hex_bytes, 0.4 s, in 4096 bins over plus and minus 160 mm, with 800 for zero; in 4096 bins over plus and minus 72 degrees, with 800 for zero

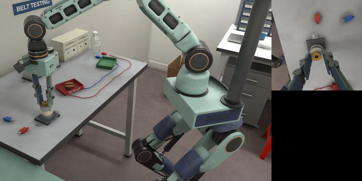R -309 571 830, 0 100 0, -94 1 33, 32. Base. Camera 659, 3 52 85, 100 -6 0

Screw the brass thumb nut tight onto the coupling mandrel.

7FF8058087F780470FDDC800800800
